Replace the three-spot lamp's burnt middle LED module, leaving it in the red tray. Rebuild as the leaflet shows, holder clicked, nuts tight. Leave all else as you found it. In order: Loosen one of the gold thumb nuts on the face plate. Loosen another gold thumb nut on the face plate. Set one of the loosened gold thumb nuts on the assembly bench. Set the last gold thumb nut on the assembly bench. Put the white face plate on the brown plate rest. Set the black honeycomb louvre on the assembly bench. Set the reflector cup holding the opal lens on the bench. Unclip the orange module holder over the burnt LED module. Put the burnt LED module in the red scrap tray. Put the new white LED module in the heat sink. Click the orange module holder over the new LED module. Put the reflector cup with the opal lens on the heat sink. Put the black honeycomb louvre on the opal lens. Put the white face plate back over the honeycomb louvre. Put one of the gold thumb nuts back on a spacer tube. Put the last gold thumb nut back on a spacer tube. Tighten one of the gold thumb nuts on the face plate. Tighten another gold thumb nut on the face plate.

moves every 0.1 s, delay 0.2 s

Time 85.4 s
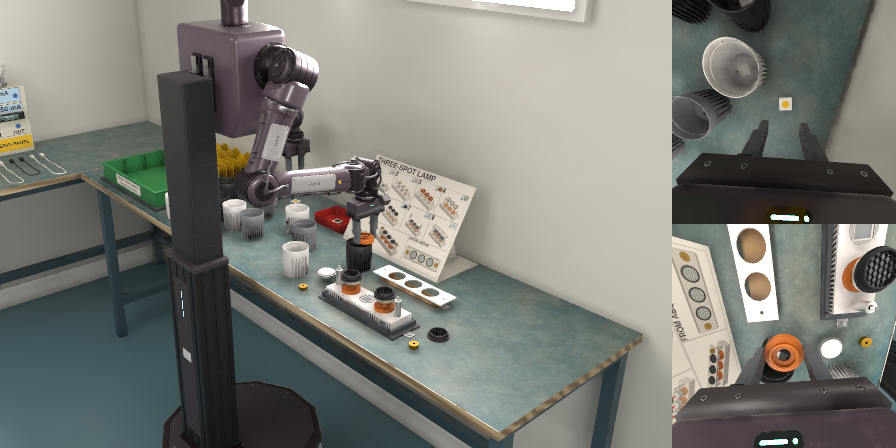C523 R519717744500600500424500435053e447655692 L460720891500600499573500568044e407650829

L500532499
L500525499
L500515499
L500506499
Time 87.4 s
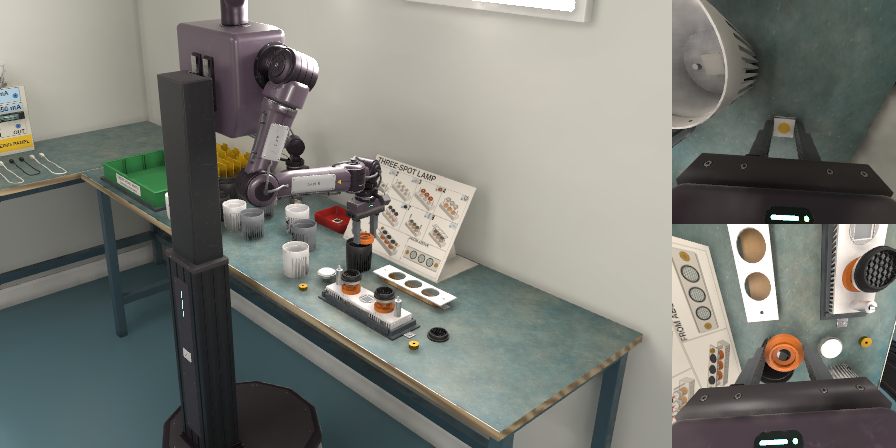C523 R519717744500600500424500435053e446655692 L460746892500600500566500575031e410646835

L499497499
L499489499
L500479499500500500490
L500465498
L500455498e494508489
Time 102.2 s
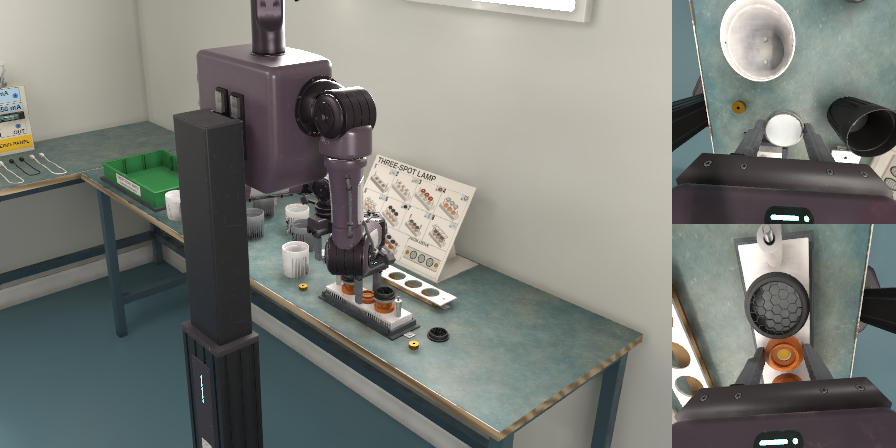C523 R519736690500600500424500435053e504661603 L491727736500600500576500565055e420660697

R500497499500500500516
hold
hold
hold
R499498498 L500498499
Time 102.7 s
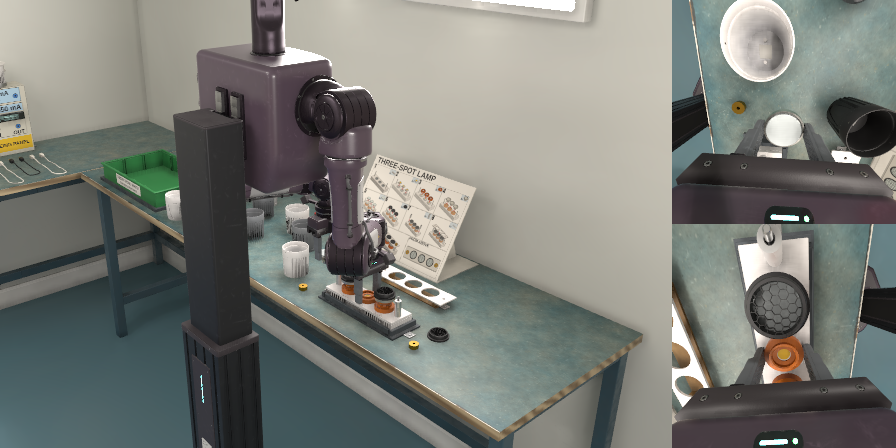C523 R519736690500600500424500435058e504661603 L491727736500600500576500565055e421660697

R499490498 L500490499
R499480499 L500481499
R500471498 L501476496
R502467496500500500504 L503475493e522499467
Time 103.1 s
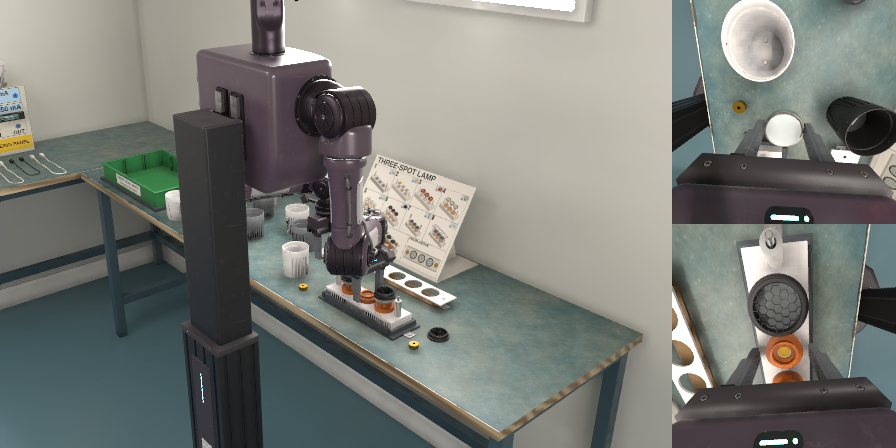C523 R519734690500600500424500435069e503661603 L491725736500600500576500565055e422660695

R509472492 L507478485e514497474
R517480487 L512483476e504497483
R528487480 L520489468e495499494
R537493474 L525495460e494500500
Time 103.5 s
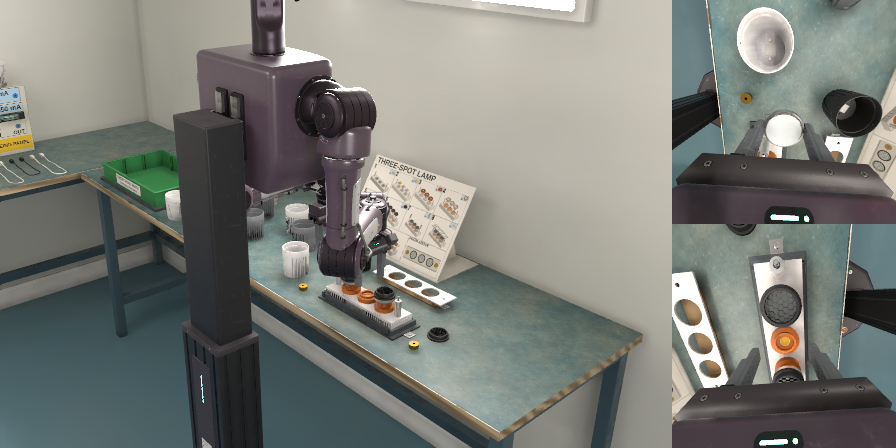C523 R521721689500600501424500435069e500661601 L493715733500600499576500565055e431660681

R543496470 L526498456e497501504
R544499469 L526500456500499499500e501501506
R544500468 L527500456e504501508
R543500469 L526500457e505501511
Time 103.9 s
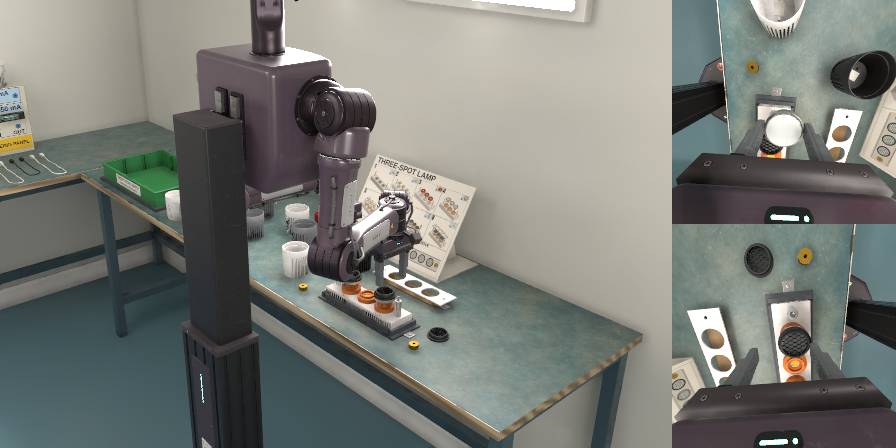C523 R536717678500600500424500435073e495660598 L503712717499600500576500565055e429660680

R540503471 L523504460e507501513
R536508475 L520508465e510501514
R526514482 L515513474e510500515
R515520489 L509518485e507500516
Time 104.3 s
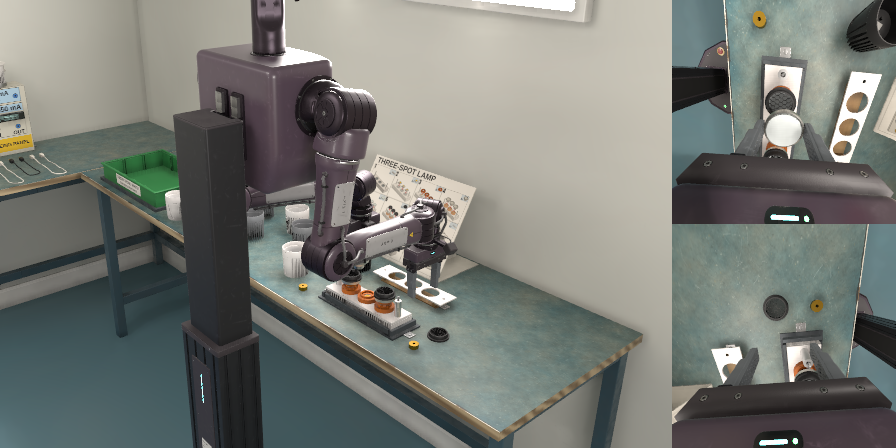C523 R555718665499600501424500435073e493660601 L514713698500600501575500566055e431660685

R507529495 L503519494e503500516
R501536499 L499517499
R498532499 L498510500
R498523499 L498503500
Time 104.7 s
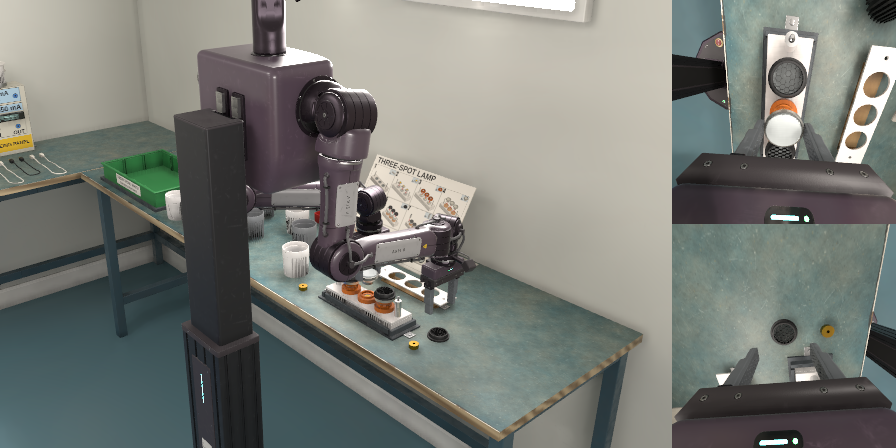C523 R564728659499600500424500435073e498661600 L519720690500600500575500566055e434661692

R499511500
hold
R498499500
hold
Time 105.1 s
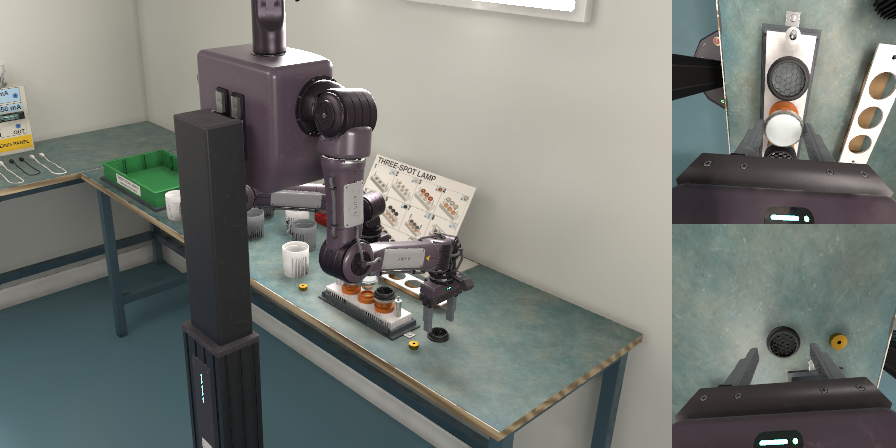C523 R564738659500600500424500435073e502660598 L519723690500600500575500566055e433661695

hold
hold
R499499501
R498499501
R498499501
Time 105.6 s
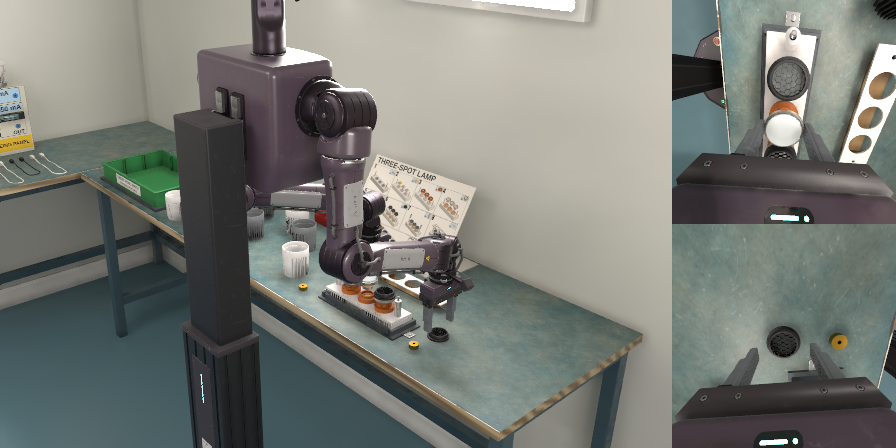C523 R563738659500600500424500435073e502660598 L519723690500600500576500566055e433661695

hold
hold
R500508499 L499505500
R500516499 L499511500
R500518499 L499511500
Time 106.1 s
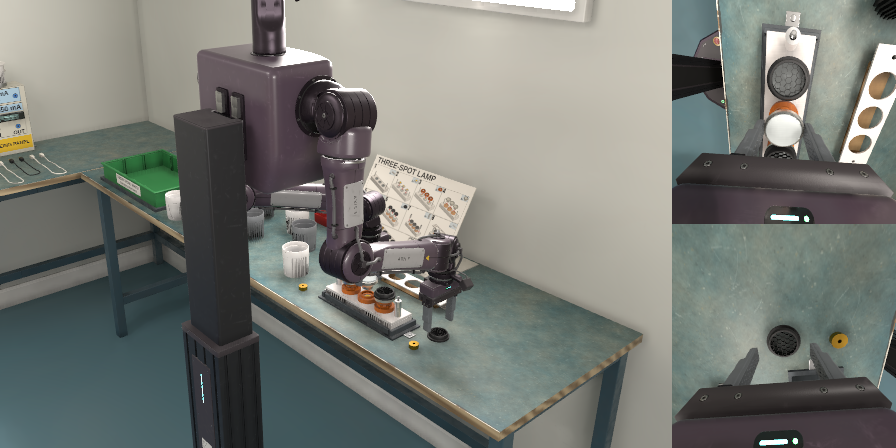C523 R563738659500600500424500435073e502660598 L519723690500600500576500566055e433661695

R500515500500500500475 L499509500
R500508500 L499507500
R499502499 L499506500500500500516
hold
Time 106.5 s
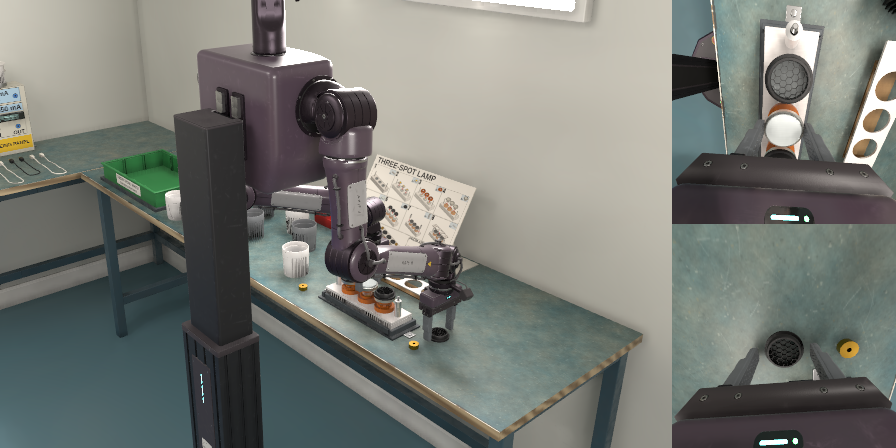C523 R564746659500600500424500435073e505660598 L519728690500600500576500566055e434660698

hold
hold
hold
hold
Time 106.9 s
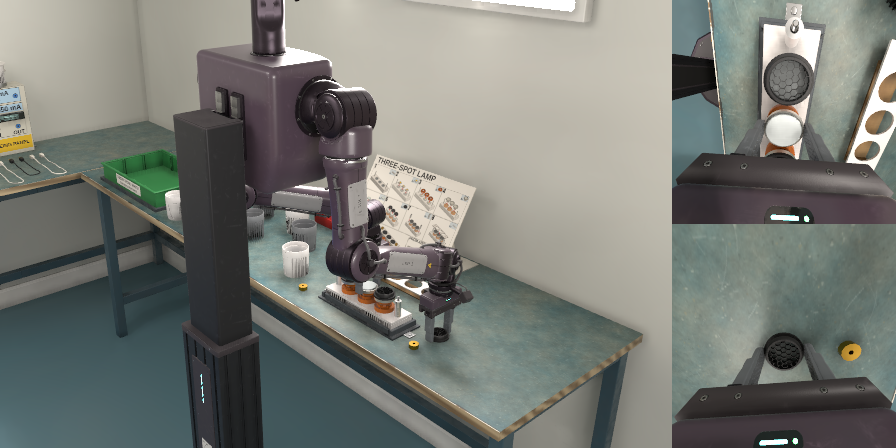C523 R563746659500600500424500435056e506660598 L519729690500600500575500566056e434660699

R499498500 L498498500
R499490500 L498489499
R498480500 L498480500
R498466500 L495476503
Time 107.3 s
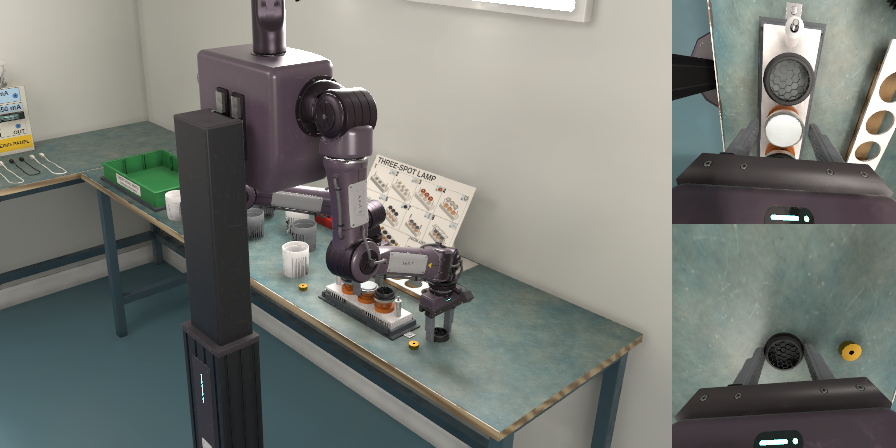C523 R564746659500600500424500435056e505660598 L519729690500600500576500566071e434660699

R499456500 L488477509500500500467
R498456500 L478481519
R496461502 L469485528
R490470507 L463490533
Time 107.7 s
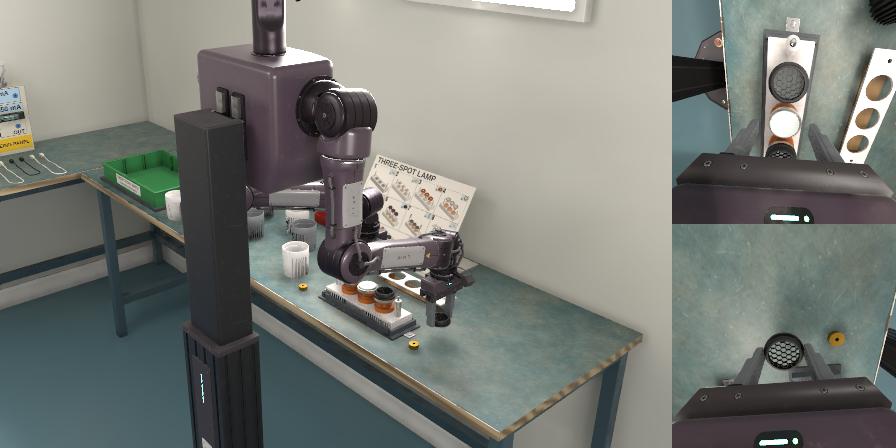C523 R564735659500600501424500435056e500660599 L518721691500600500576500565071e431661692

R482479512 L460493535
R470486519 L459495536
R461492526 L459495536
R456497529 L461494535
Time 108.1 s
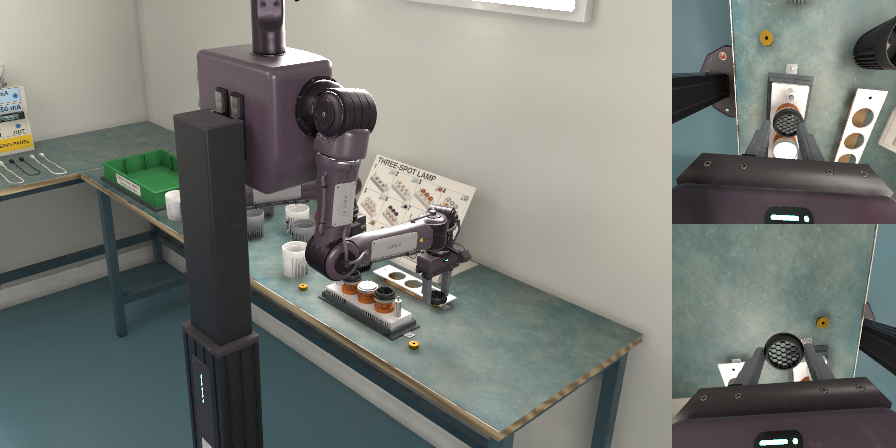C523 R561720661500600500424500435056e494660602 L504715704500600500576500566038e421660682

R455499530 L463495533
R456499530 L471497525
R456500530 L481498516
R457501529 L491498508
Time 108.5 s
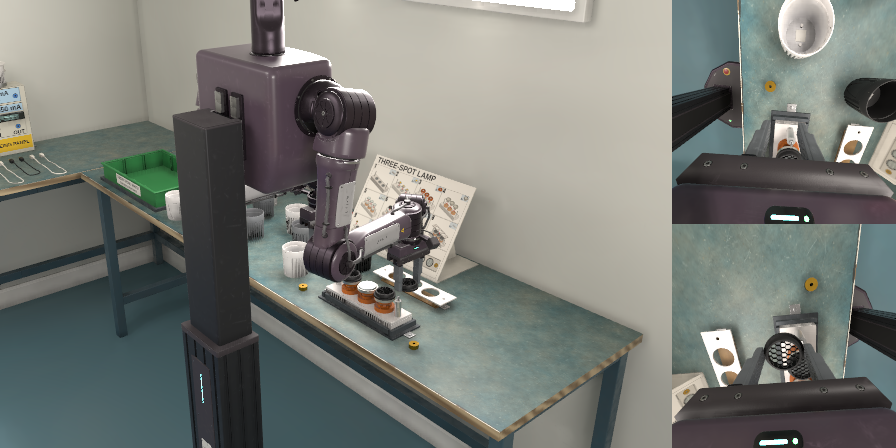C523 R541717674500600500424500435056e494660599 L485713721501600500576500565038e419657672

R461503526
R471506518
R483507510
R493504504
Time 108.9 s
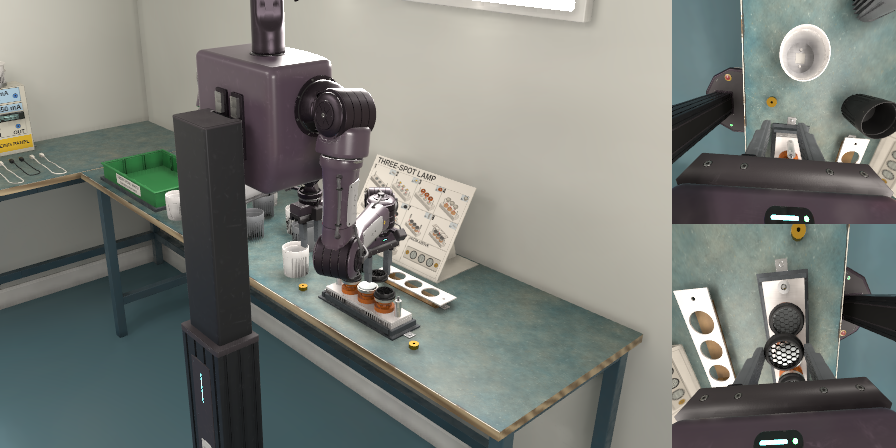C523 R523718687500600500424500435056e499661601 L480712726500600500576500565038e420657669

hold
R499500499
hold
hold
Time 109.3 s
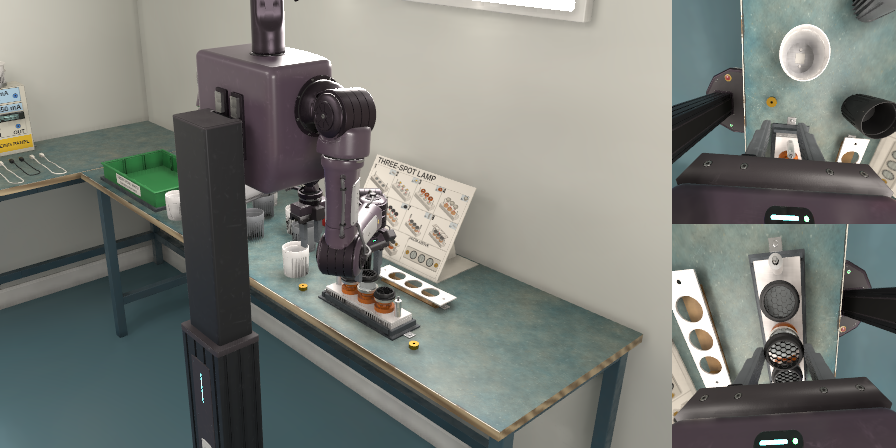C523 R519720690500600500424500435056e500661603 L480712726500600500576500565038e420657669

hold
R500500498
R501500498
L499499499
R500499499
hold
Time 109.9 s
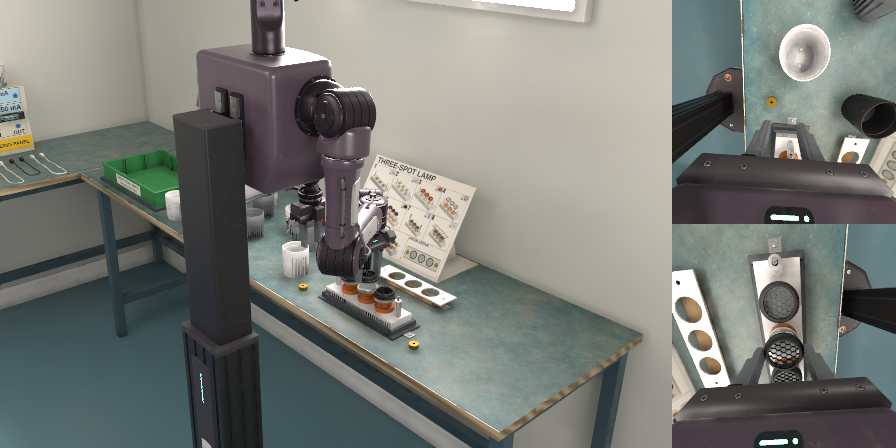C523 R519720690500600500424500435056e500661602 L480712726500600500576500566038e420657670

hold
R499505500
R499511500
R500512500
R500510500
